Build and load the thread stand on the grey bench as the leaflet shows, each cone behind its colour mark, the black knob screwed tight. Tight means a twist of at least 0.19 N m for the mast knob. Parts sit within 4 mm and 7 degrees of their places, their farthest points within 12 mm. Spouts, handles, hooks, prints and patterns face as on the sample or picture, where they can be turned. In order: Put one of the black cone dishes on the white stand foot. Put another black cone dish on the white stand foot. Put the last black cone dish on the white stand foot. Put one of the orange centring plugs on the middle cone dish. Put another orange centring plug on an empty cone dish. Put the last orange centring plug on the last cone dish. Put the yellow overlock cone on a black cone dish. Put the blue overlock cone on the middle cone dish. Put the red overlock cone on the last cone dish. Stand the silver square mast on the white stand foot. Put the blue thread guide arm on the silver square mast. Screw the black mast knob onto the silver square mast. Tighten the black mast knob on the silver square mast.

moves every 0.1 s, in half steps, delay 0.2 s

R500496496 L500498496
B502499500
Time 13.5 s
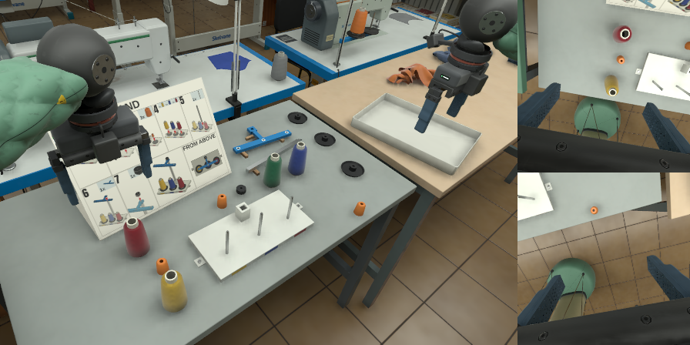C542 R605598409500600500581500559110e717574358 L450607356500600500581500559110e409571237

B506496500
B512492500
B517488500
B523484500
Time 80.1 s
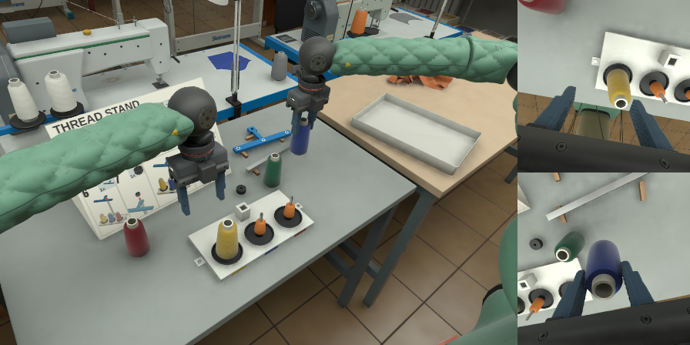C542 R543639453500600501581500559045e669575438 L481641381509599487581500559073e403586285

R460474401e448476508 L398518510485500489500
R458488399e438472507 L402522507485500489500
R458498399e436480509 L406528507485500491500
R458504397e431484509 L418532502487500493500
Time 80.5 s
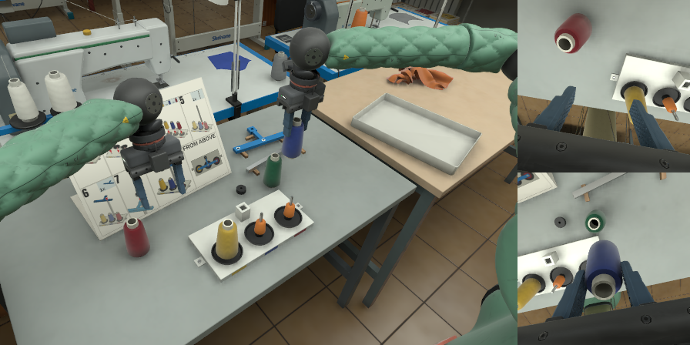C542 R535630435500600500581500559045e662569438 L460643384518595476581499559073e400592280

R458508399e426484508 L436534499489500493500
R460510401e424488508 L460530495494500494500
R463514405e422490506 L483522493496500498500
R468518416e426494506 L497512492
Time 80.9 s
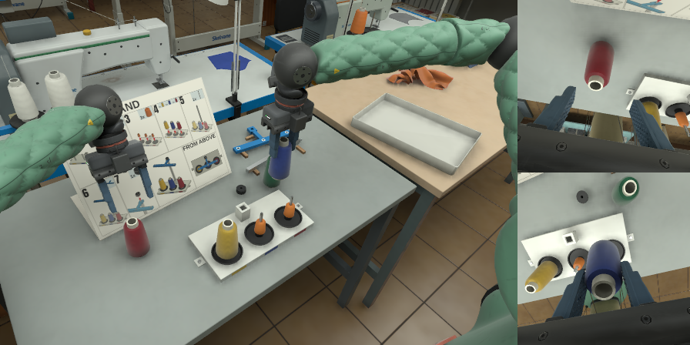C542 R526631414500600500581500559045e649564439 L442650385525591467581499559073e400597280

R475524434e436502505 L504506496
R485524457e454510505
R494522476e470514506
R499514492e484512505 L502496500
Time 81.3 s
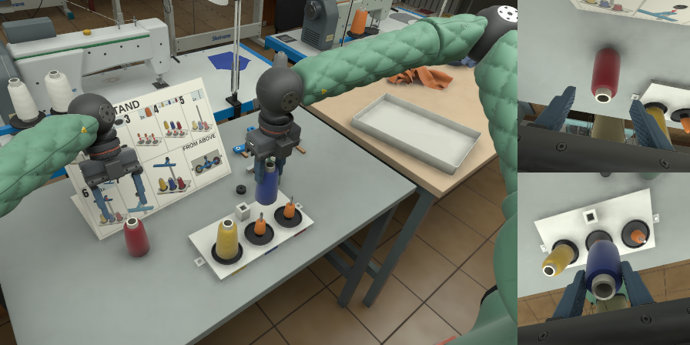C542 R518636397500600500581500559045e635561440 L440654384526590465581500559073e399598279

R502504498
hold
hold
hold
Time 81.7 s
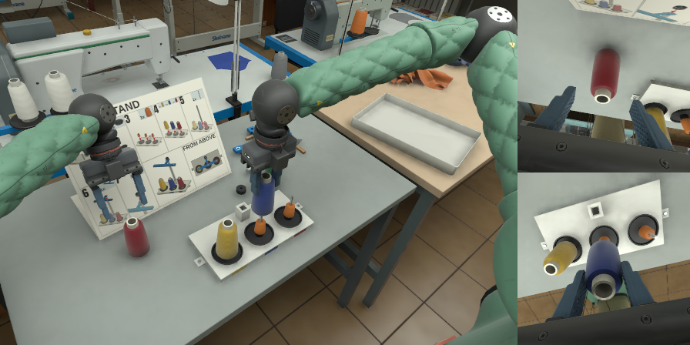C542 R517640394500600500581500559045e632562440 L440654384526590465581500559073e399599280

hold
hold
R504498500 L504496500
L504496502
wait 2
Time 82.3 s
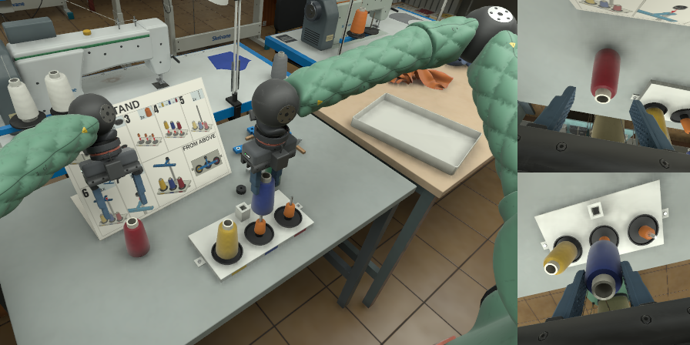C542 R517639394500600500581500559045e632562440 L440654384526590465581500559073e399598280

hold
R502506500 L504508494
R502518502 L509522487
R502530500 L513536483e500518504
R502536500 L515544481
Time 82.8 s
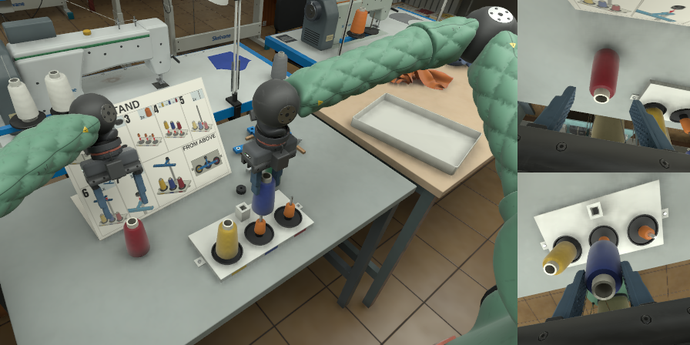C542 R517640394500600500581500559045e632562440 L440654384526590465581500559073e399599280

R502544498e485526511 L515538483
R502550498e481526511 L513532485
R502548498e483528511 L511522489
R502544498e485530509 L507516491
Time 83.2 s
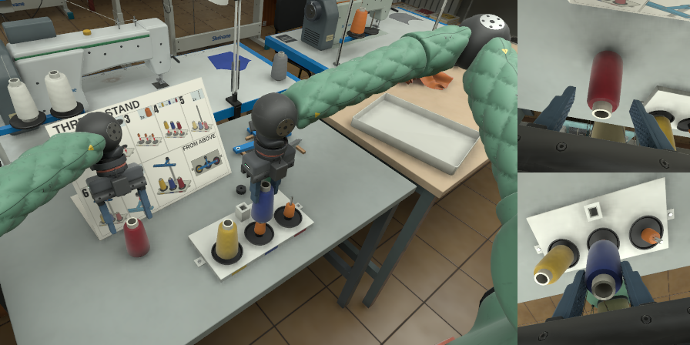C542 R517648394500600500581500559045e631566442 L443663381525590465581500559073e399602277

R502530500e488522507 L504504496
R502522500e488518505
R502516498
R502518498
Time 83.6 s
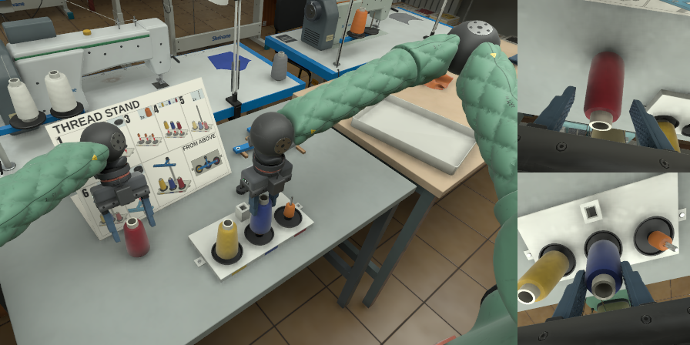C542 R517658394500600500581500559045e629570443 L444667379526590465581500559073e398603276

R502514500
R502512500
hold
hold
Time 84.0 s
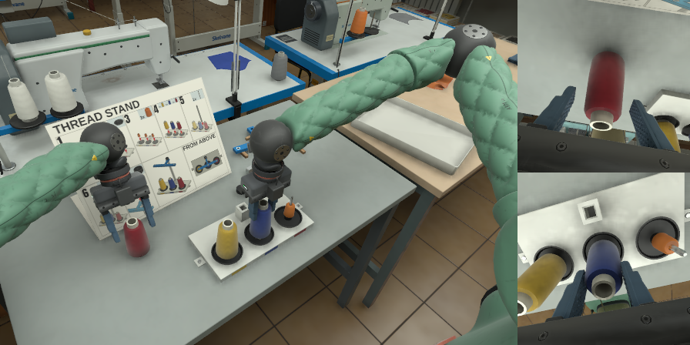C542 R517662394500600500581500559045e628573444 L444667379526590465581500559073e398603276

R502500498500500500519 L502498500500500500469
hold
hold
hold
hold
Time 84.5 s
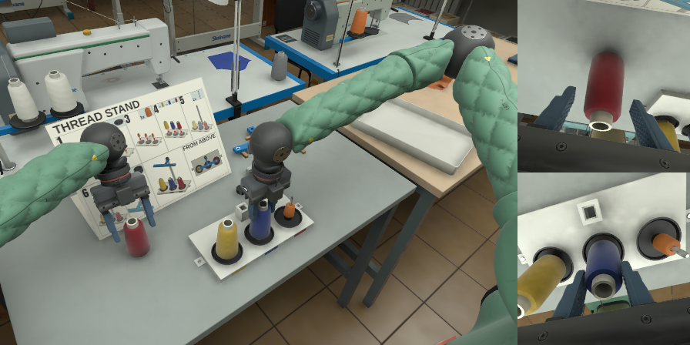C542 R517663394500600500581500559051e628573444 L444667379526590465581500559071e398603277

hold
R502494500 L502494498
R502482500 L502486500
R504466500500504500500 L506474504
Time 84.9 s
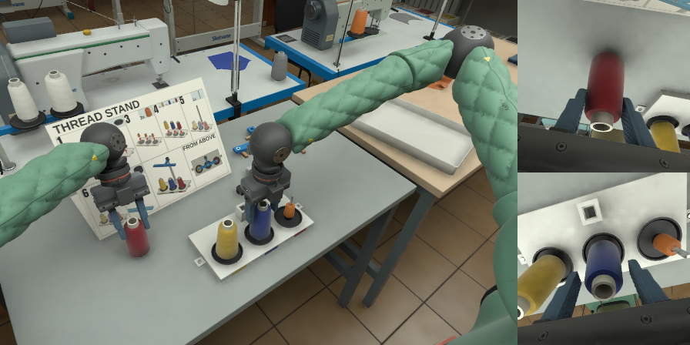C542 R517663394500600500581500559064e628573444 L444668379526590465581500559045e398603277

R504438506496512498500e510478493 L519460513
R507414516492522497500e521470490 L532448524
R513408533490530495500e533476491 L549448536
R518418553487534493500e542488495 L560454548
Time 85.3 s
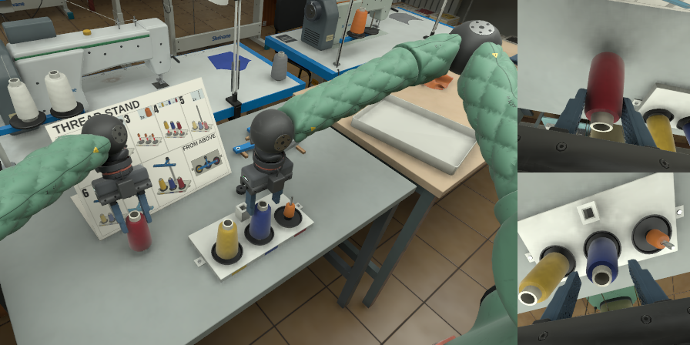C542 R518654395501600498584500554064e630570443 L446662381526590465581500559045e399602278

R524438574487536493500e548502498 L566460557
R527464588488536495500e548516500 L568466557
R527490596486536495500e544526503 L570472555
R527504598486536497500 L572474553
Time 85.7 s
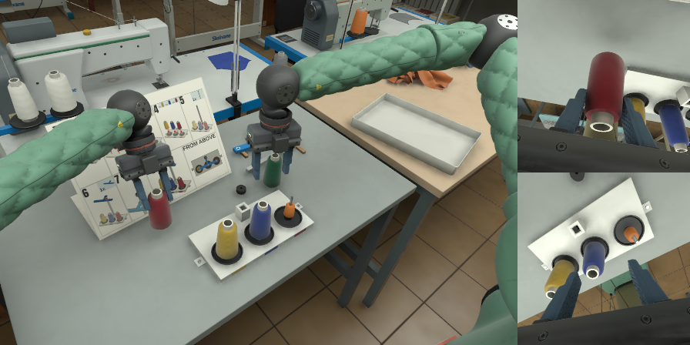C542 R522639408504599488595500532064e640565441 L459653392526590465581500559045e403597289

R525518594486534499500 L574474549
R523526591486534499500 L576474544
R523534591486536499500e523540506 L581472540e539494571
R521538589488536499500e518536505 L583472532e537490563
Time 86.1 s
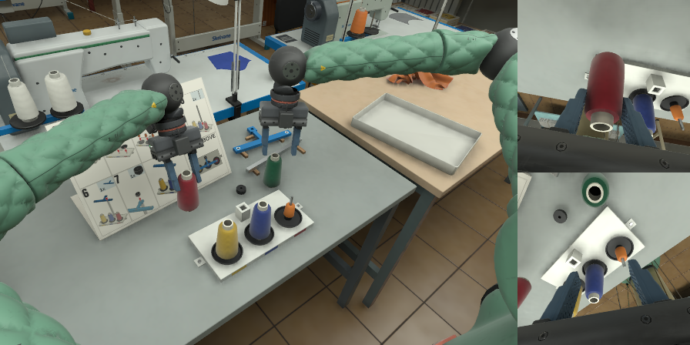C542 R527641429501597476600501506064e652571441 L474648403525590465581500559045e409595304

R519538587488536501500e514538505 L582472524e537492559
R519540587488536503500e513542507 L584474518e538498555
R519542587488534505500e509542507 L585474512e538496553
R519544589486536505500e506542506 L591474505e538494553
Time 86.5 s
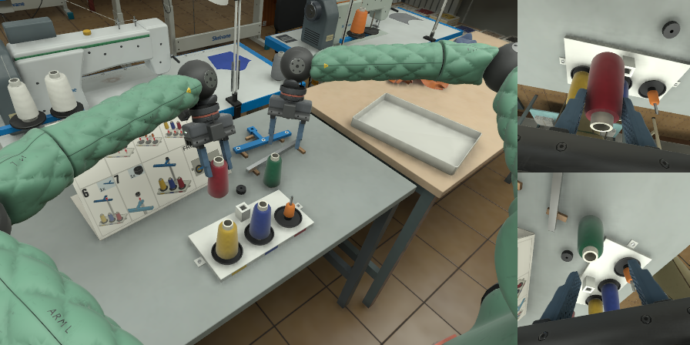C542 R532650448493594467598500479064e659579441 L492643410525590465581500559045e417592316

R517544587488536505500 L590474499e536494545
R515546587488536507500 L590474493e535494543
R514546585488536507500 L588476491e535494541
R512550581488534507500 L590480491e537498543
